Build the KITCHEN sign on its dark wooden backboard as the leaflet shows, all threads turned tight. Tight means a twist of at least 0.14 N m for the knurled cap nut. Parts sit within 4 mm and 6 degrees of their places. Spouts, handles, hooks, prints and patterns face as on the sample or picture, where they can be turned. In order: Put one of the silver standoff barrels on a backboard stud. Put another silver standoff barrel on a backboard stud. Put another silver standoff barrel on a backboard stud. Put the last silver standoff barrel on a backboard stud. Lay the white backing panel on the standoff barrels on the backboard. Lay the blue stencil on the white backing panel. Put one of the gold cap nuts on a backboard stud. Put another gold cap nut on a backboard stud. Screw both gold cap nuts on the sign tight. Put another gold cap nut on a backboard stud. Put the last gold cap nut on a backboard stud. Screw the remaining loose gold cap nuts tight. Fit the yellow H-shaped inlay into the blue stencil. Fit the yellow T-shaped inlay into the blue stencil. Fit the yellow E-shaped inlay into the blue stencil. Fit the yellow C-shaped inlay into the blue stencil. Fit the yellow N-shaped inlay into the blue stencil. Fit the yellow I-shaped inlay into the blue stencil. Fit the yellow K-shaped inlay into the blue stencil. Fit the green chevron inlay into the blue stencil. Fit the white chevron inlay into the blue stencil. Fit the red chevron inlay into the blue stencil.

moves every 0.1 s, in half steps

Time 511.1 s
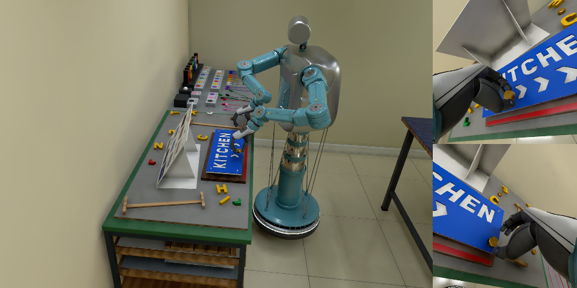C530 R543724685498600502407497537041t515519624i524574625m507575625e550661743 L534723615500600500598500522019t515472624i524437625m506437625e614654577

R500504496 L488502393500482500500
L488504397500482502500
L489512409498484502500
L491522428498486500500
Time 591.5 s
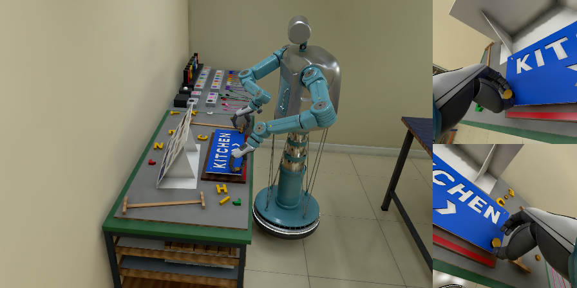C530 R543724683500600501404500528041t515519624i523574625m506575625e554675748 L531731587498600498595503532019t516469623i524435625m506435624e617652576

L500498498502566502500
L500500500502556500500t503472488i498516495m499515494
L498498500500552500500
L498498500500550500500
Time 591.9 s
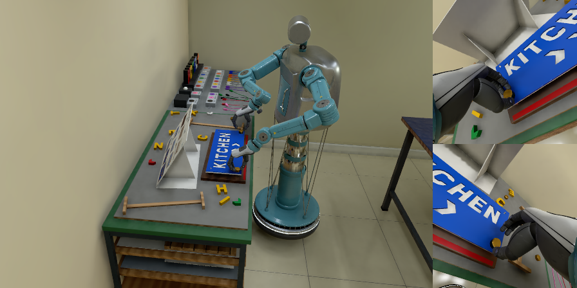C530 R543724683500600501404500528041t515519624i523574625m506575625e554675748 L531731587497600500600503492018t516469623i524435625m505436624e620649575

L498500500500550500500
L500500500500550500500
L500500500500550500500
L500500500500560500500
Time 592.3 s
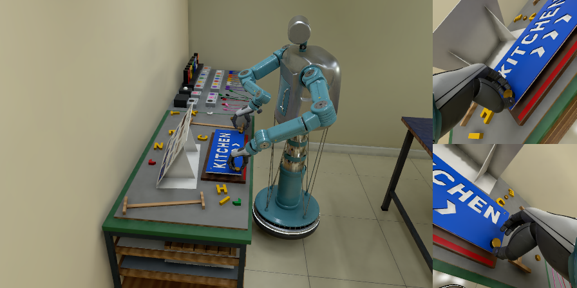C530 R543724684500600501404500528041t515519624i523574625m506575625e554675748 L531731587498600501591503458018t517469623i524435625m505436624e617651576

L498500502500570502500t501472488m500513494
L498500502500580502500
L498500502500590500500e428534523
L498500502500598500500
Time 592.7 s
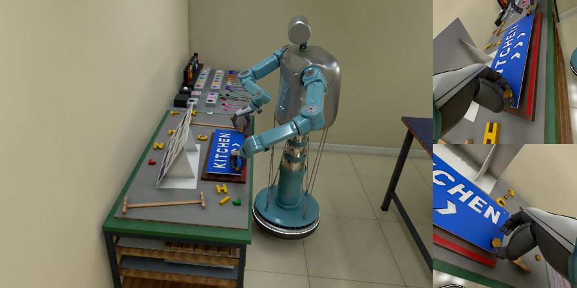C530 R543724683500600501404500528041t515519624i523574625m506575625e554675748 L531731587498600503551503414018t517469623i524435625m505436624e607657579

L498500502500602500500
L500500502500594500500
L500500504498576498500
L500498504498552498500t499472488
